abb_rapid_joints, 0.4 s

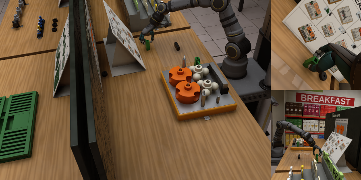R joints 62 25 27 88 21 44 -56, 492 -268 55, 0 1 -100, 100 7 0, 32, tips 13 18 104, 17 62 105, 4 62 105. Torso joints 395. Base. Camera 757 1114 949, -9 -74 -67, -98 19 -8
MoveAbsJ [62.1,25.4,26.7,87.7,20.5,43.6,-55.8], vmax, fine, tool0;
g_MoveTo 31.7;
Set_thumb [12.5,17.6,104.2];
Set_index [17.4,61.8,105.1];
Set_middle [3.8,62.0,105.0];
Set_torso [394.9];
Set_base [0.0,0.0,0.0];

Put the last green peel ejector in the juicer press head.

MoveAbsJ [62.2,25.3,26.7,87.8,20.6,43.5,-55.9], vmax, fine, tool0;
g_MoveTo 23.9;
Set_thumb [12.5,21.6,104.2];
Set_index [17.4,57.8,105.1];
Set_middle [3.7,58.0,105.0];
Set_base [-0.1,-0.3,0.0];
